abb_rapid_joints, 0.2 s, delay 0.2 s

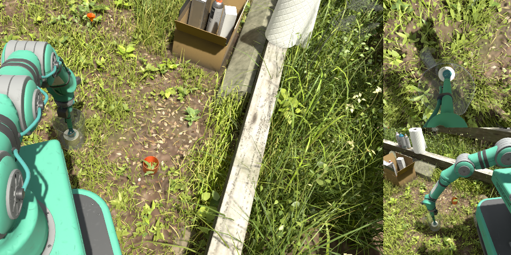R joints -75 103 -1 47 -10 37 5, 224 590 49, 0 0 -100, 87 -50 0, 0. Torso joints 231. Camera 199 -278 1257, 34 51 -79, 92 -37 15
MoveAbsJ [-74.6,102.6,-0.8,46.6,-9.7,36.9,5.1], vmax, fine, tool0;
g_MoveTo 0.0;
Set_torso [230.9];

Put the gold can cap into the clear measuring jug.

MoveAbsJ [-74.6,104.1,-1.1,45.0,-9.8,37.0,5.1], vmax, fine, tool0;
